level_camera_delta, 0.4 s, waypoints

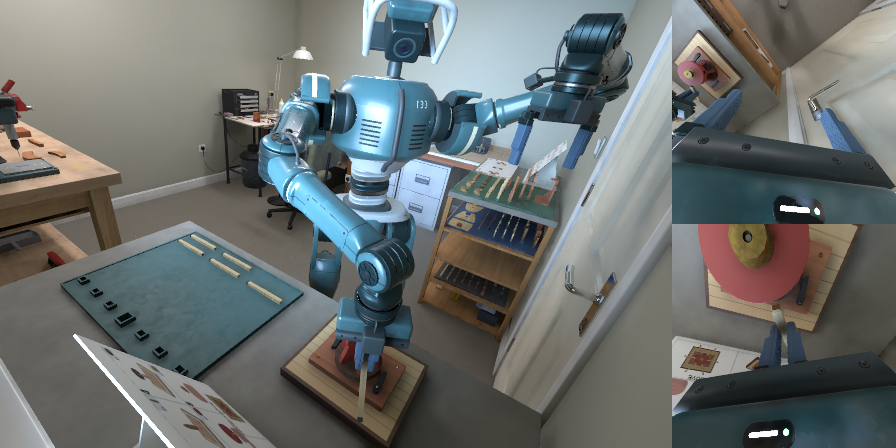R 96 444 362, 2 100 6, 99 -2 -11, 10. L 418 127 595, 0 100 0, 99 0 11, 110. Base. Camera 575, 5 46 89, 99 -10 0

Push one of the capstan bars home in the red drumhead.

R498506492499500500499 L500500500 B500500500
